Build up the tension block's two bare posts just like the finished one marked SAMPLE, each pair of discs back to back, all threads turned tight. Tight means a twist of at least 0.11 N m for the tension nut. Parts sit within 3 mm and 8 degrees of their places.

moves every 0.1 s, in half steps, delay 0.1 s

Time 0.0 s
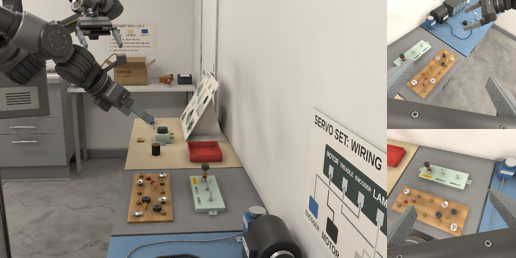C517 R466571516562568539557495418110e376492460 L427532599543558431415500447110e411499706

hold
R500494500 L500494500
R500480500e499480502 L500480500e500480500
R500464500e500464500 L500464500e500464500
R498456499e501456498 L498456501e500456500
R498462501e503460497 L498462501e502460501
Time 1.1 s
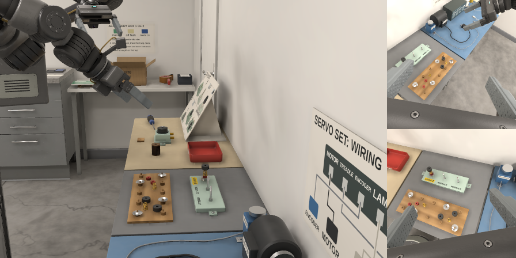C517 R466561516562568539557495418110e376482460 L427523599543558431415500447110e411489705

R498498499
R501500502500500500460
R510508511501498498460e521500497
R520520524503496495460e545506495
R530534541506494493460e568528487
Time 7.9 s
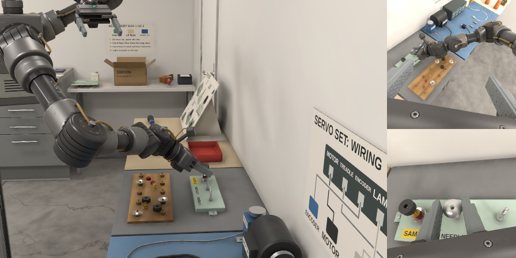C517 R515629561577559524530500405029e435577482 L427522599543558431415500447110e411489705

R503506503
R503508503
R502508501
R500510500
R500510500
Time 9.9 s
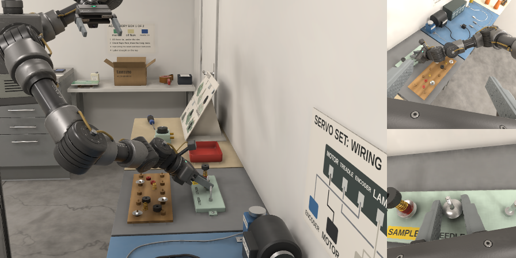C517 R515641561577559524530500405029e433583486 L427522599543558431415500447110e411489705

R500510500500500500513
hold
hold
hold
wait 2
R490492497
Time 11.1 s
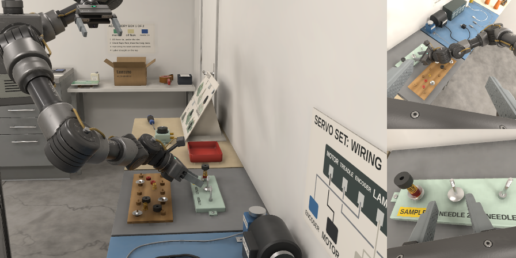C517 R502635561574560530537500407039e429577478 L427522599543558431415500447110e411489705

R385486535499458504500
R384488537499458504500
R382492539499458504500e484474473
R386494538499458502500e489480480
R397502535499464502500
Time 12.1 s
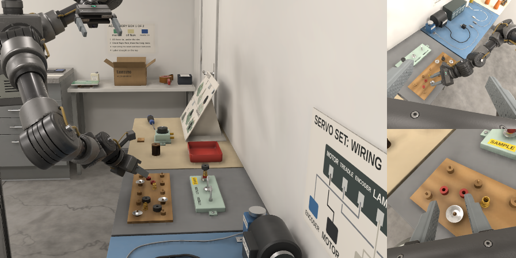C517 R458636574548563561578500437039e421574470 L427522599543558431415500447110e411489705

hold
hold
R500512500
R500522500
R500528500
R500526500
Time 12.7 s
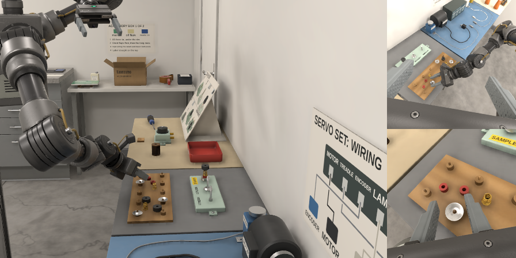C517 R458639575548563561578500437039e420576471 L427522599543558431415500447110e411489705

R500516500
hold
R500500500
R500500500501500498485
hold
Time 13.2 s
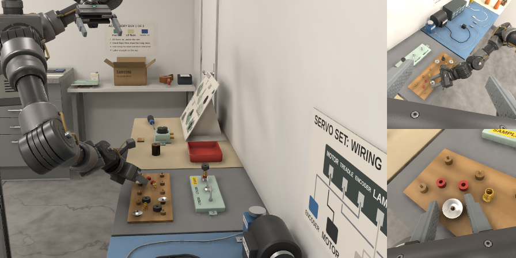C517 R458642574549563561578500438039e419577471 L427522599543558431415500447110e411489705

hold
hold
hold
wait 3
R500488500
R502472499
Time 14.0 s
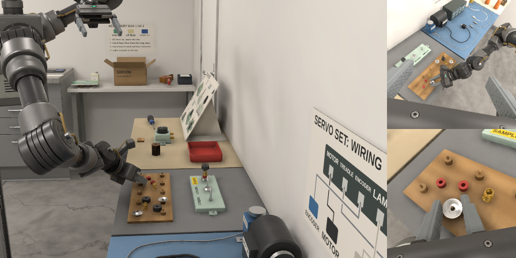C517 R458642574549562561578500438029e419577471 L427522599543558431415500447110e411489705

R516450496498504501500
R535434493499512502500
R570436486499524502500
R606450477498536501500
R628472470498542501500
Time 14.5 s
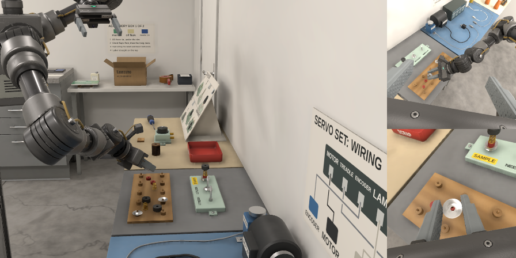C517 R472627571557564551567500425029e426569470 L427522599543558431415500447110e411489705

R633488468498542501500
R633496468498542501500
R631498467498542501500
R613502472499534502500
R591506479499524502500
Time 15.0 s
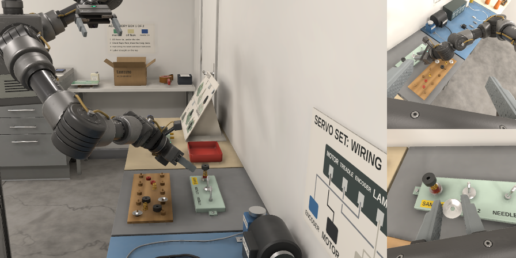C517 R506626563571565527536500407029e438570480 L427522599543558431415500447110e411489705

R557512486499512502500e522504525
R531516492e511502513
R511512497e503502505
hold
hold
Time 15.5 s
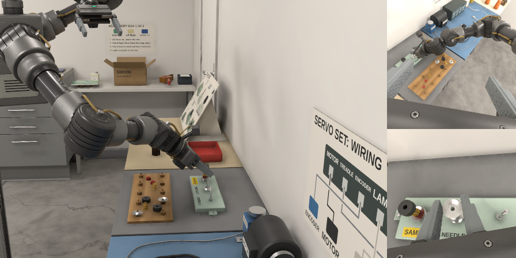C517 R515629561572566523531500405029e441571483 L427522599543558431415500447110e411489705

hold
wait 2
R500502500
R501504502
R501506502
R499508502
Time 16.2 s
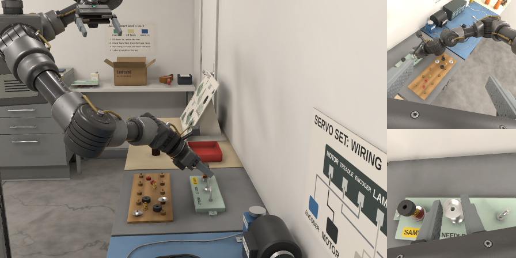C517 R515630561572566523531500405029e441571483 L427522599543558431415500447110e411489705

R498510501
R500510500
R500510500
R500510500
R500512500
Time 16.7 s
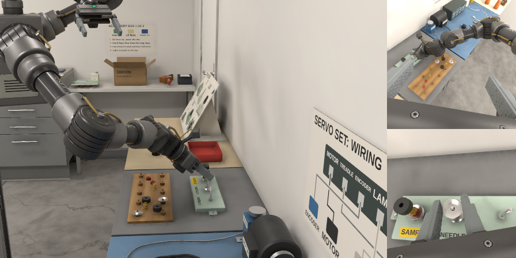C517 R515633561572566523531500405029e440573484 L427522599543558431415500447110e411489705

R500510500500502500500
R500510500
R500510500
R500510500
R498512499
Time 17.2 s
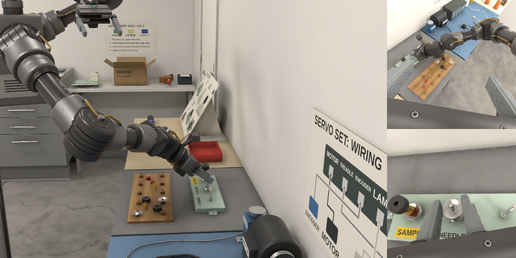C517 R516635561572566523530500405029e440574485 L427522599543558431415500447110e411489705

R498512499
R500510500
R500510500
R499510502
R499510502
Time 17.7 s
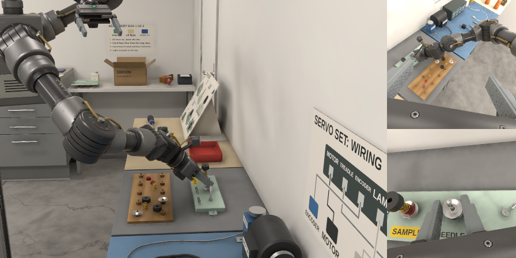C517 R515639561572566523530500405029e439576485 L427522599543558431415500447110e411489705

R500510500
R500508500500500500513
hold
hold
hold
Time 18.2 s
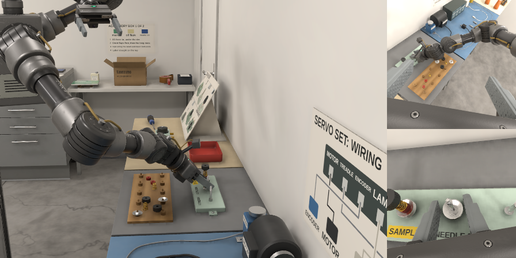C517 R516640561572566523530500405042e439577486 L427522599543558431415500447110e411489705

hold
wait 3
R488490497
R473482493
R447472496501498498500
R424468504501498498485
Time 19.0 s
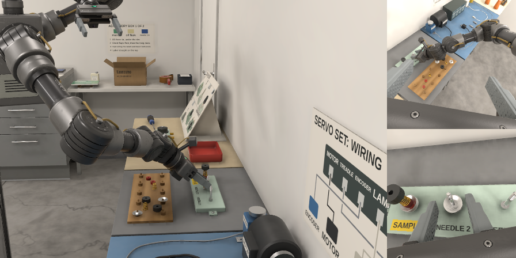C517 R510637560572566523530500405042e437575482 L427522599543558431415500447110e411489705

R404474524501496496500
R395486542502494494500
R397496551501494496500
R406498549501496496500e448582532
R411504546502496494500e431606550
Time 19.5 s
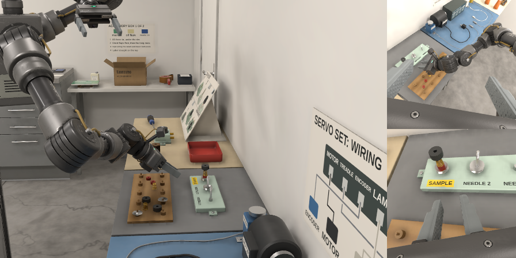C517 R484632570573563527535500406027e428584482 L427522599543558431415500447110e411489706

R412514541502496494500e416616564
R432522529e424594560
R458528518e448558540
R483522510e474526520
R495512505
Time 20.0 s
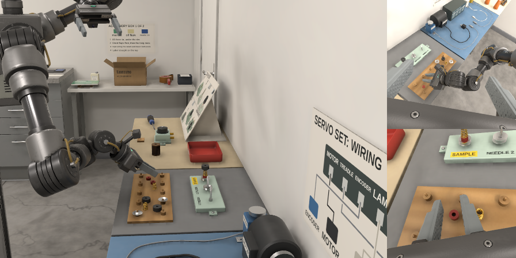C517 R469637577574561529537500407027e413603493 L427522599543558431415500447110e411489705

R500504500
hold
hold
R500510500
R502522501
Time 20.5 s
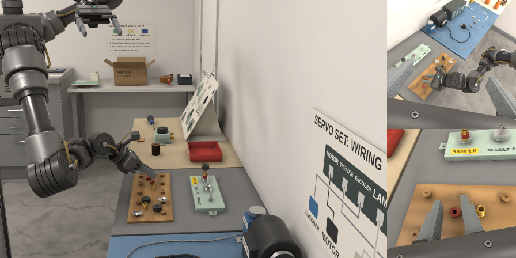C517 R469639577574561529536500407027e413603493 L427522599543558431415500447110e411489705

R502528501
R500526500
R498516499
R498504499499500502500
hold
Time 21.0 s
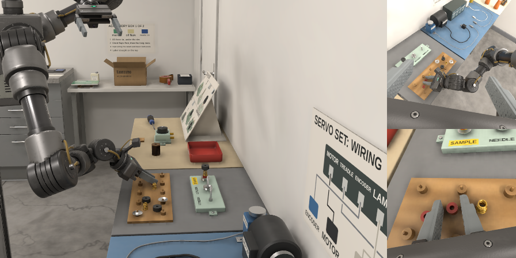C517 R469644577574561529536500407027e413602493 L427522599543558431415500447110e411489705

R500500500500500500485
R500500500
hold
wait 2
R500500500500500500495
hold
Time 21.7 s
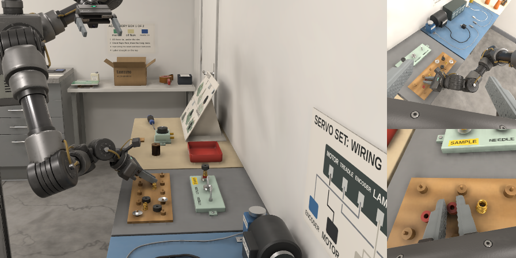C517 R469644577574561529536500407016e413602493 L427522599543558431415500447110e411489705

hold
R500488500
R500474500
R507454498
R518438495
R548432484500502500500
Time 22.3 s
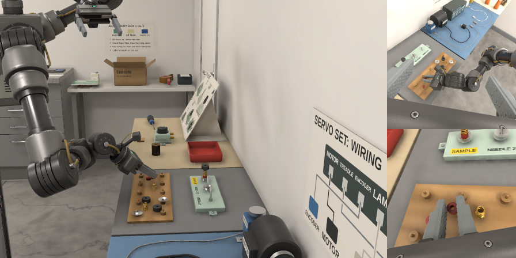C517 R471635577574561529536500407016e414602492 L427522599543558431415500447110e411489705

R577436477501504498500
R586454473501504498500
R578478471500504500500e582382448
R575492468e566394462
R584496465501504502500e548416476
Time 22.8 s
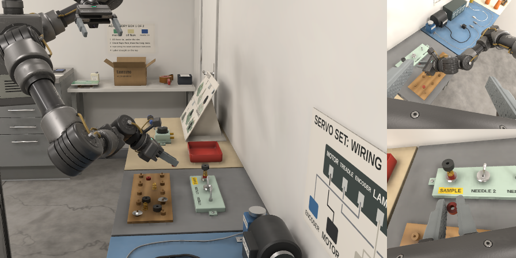C517 R491624570576560526533499406016e434578482 L427522598543558431415500447110e411489705

R600500461501504502500e534442490
R598506460499504502500e525466500
R584510467e517482505
R555512480500502500500e512494508
R530512489e505502505
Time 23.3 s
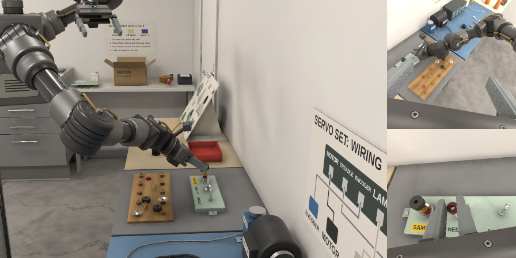C517 R514626561576560524530500405016e440569481 L427522598543558431415500447110e411489705

R512510495
hold
hold
hold
R499502502
R499504502
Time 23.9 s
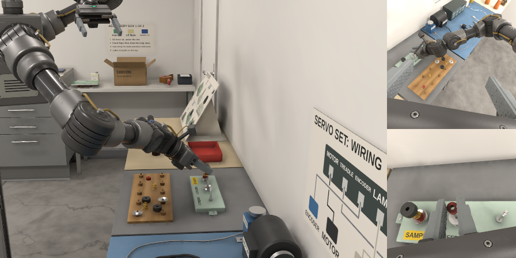C517 R515627561576560524530500405016e440570482 L427522599543558431415500447110e411489705

R499506502
R499508502
R499510502
R498510499
R498510499
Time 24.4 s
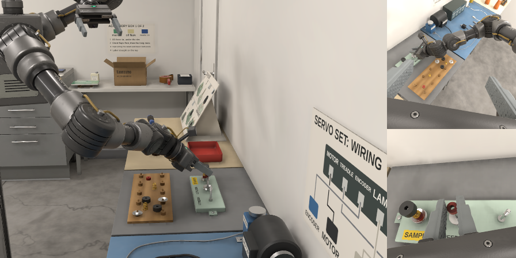C517 R515629561576560524530500405016e440571482 L427522599543558431415500447110e411489705

R500512500
R500512500
R500510500
R500508500
R500508500
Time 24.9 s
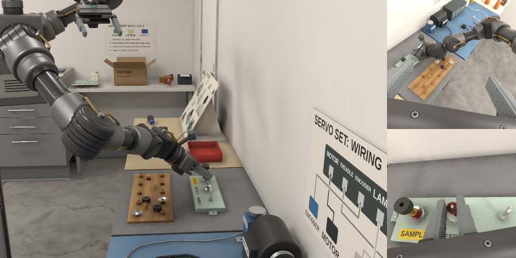C517 R515632561576560524530500405016e440572483 L427522599543558431415500447110e411489705

R500510500
R500510500
R500510500
R499510502
R498510501
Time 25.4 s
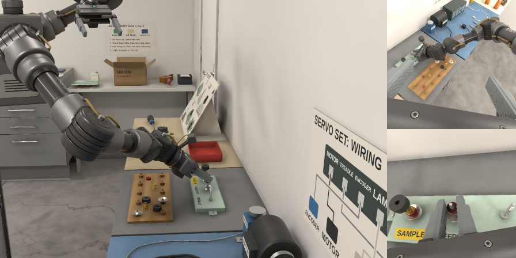C517 R515635561576560524530500405016e439574484 L427522599543558431415500447110e411489705

R498510499
R500512500
R500512500
R500508500500500500513
hold
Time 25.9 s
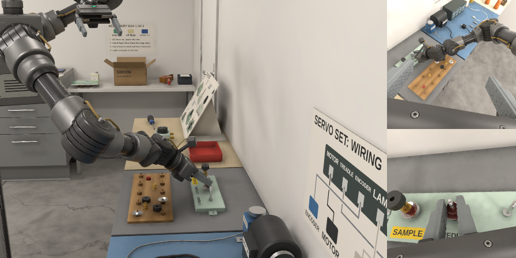C517 R515638561576560524530500405016e439575485 L427522599543558431415500447110e411489705

hold
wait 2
R500500500
hold
hold
R488492497
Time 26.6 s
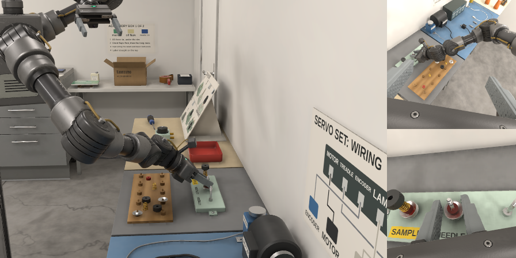C517 R515638561576560524530500405029e439575485 L427522599543558431415500447110e411489705

R477484494
R456474492500498500500
R435470495500496500497
R410478505500494500500
R396488517499490502500
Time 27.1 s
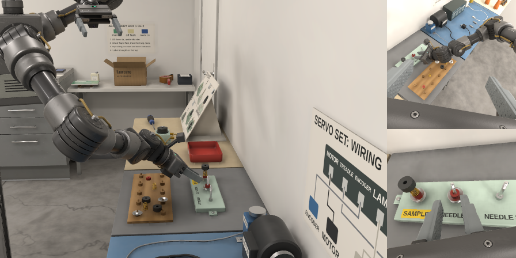C517 R501632560576560526532500405026e434572478 L427522599543558431415500447110e411489705

R387498526499488502500
R391506529500488500500
R402514525500490500500
R418520521500492500500
R449524513
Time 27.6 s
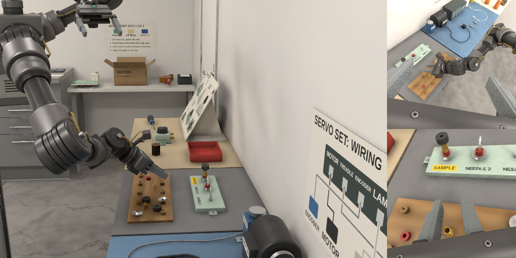C517 R474634566572561533542500409026e423582477 L427522599543558431415500447110e411489706

R473526507
R491516504
R498506501
hold
hold
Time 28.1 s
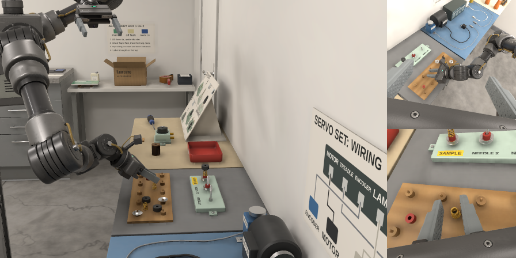C517 R471638567572561533542500409026e420586479 L427522599543558431415500447110e411489705

R500512500
R500524500500498500500
R500528500
R501524498
R498516499
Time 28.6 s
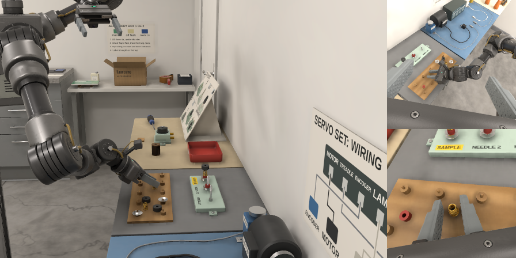C517 R471643567572561534543500410026e420587479 L427522599543558431415500447110e411489705

hold
hold
R500498500499500502484
hold
hold
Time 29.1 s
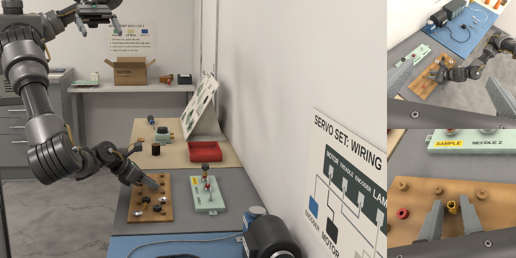C517 R471644567571562534543500409018e420587479 L427522599543558431415500447110e411489705

hold
hold
hold
R499490502
R502476501
R506458500e514482493
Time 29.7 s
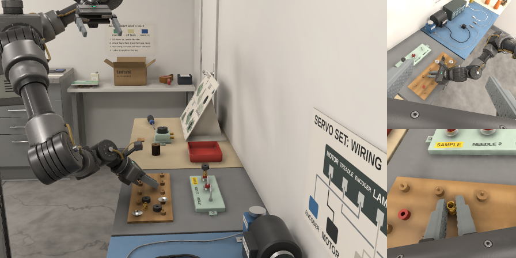C517 R471641567571562534543500409015e420586479 L427522599543558431415500447110e411489705

R515442498500502500500e523472492
R543434495500506500500e540454488
R573434491500508500500e559428487
R597454487500510500500
R610474484499510502500
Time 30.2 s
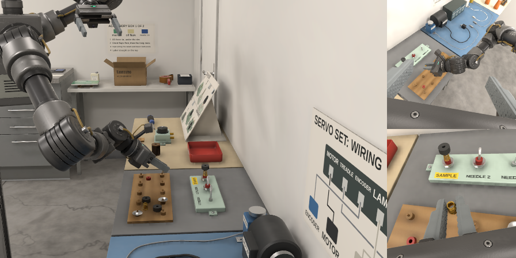C517 R485626565573561529537500407015e432573476 L427522599543558431415500447110e411489705

R615488481499510502500
R611494480499510504500
R591502485499508504500
R573506489
R545514494500502500500
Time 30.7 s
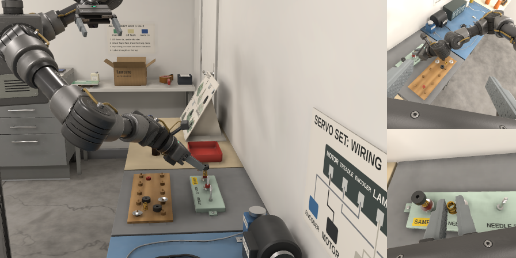C517 R512625561574563523530500405015e442566481 L427522599543558431415500447110e411489705

R523514498
R506510500
hold
hold
hold
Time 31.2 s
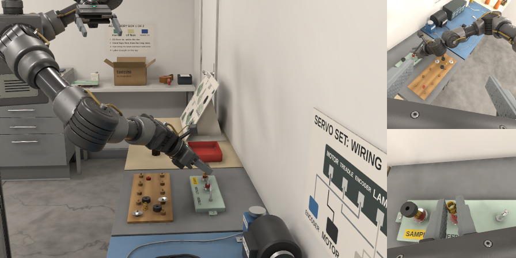C517 R515628561574563523530500405015e442567482 L427522599543558431415500447110e411489705

R500500500
R500502500
R502506501
R499508502
R499510502
R500510500
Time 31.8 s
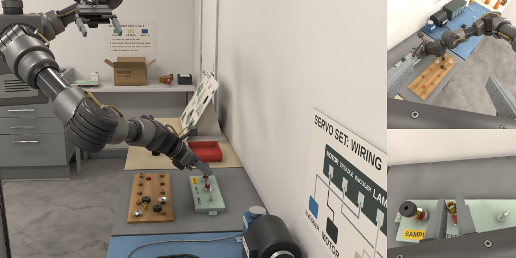C517 R515629561574563523530500405015e442568483 L427522599543558431415500447110e411489705

R500510500
R498510499
R498512499
R499512502
R499510502
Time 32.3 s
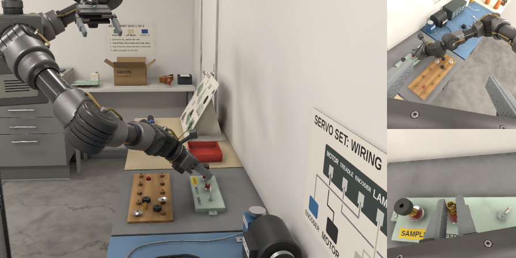C517 R515632561574562523530500405015e442570483 L427522599543558431415500447110e411489705

R500510500
R501510498
R500510500
R500510500
R500510500
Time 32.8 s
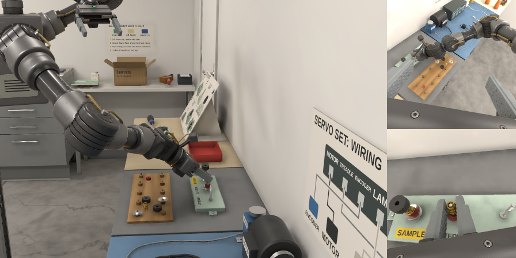C517 R515635561574563523530500405015e442571484 L427522599543558431415500447110e411489705

R500510500500500500514
hold
hold
hold
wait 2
R488492497
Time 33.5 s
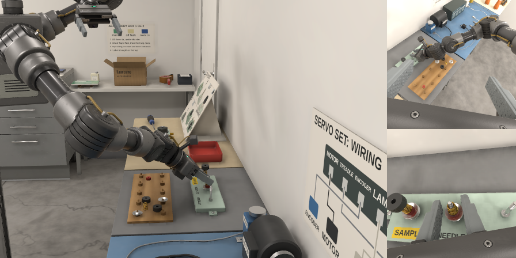C517 R515636561574563523530500405029e441572484 L427522599543558431415500447110e411489705

R473482493498500501500
R451474483492496508500
R430474477483488518507e502448469
R420486472474480528500e521432483
R423500471467476537500e542430505
